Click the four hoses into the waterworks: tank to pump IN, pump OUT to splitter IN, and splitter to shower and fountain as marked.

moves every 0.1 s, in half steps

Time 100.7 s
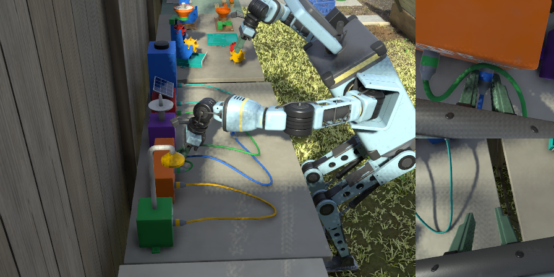C532 R531704764456590497494501600032e600681821 L474740593458591497494500600019e571688577

L460498498499502524500
L460496498501500520500
hold
hold
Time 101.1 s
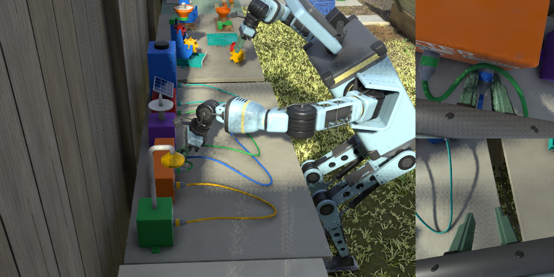C532 R531704764456590497494501600032e600681821 L474741593454588497495500600019e572689574

L460496498501502514500
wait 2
L460492498500500502500
L460488498500500492500
L460490500502502498500
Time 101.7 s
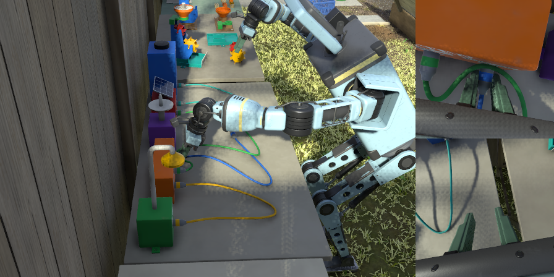C532 R531704764456590497494501600032e600681821 L474740593461592497494501600020e570689578

hold
L462492498499502512500
hold
hold
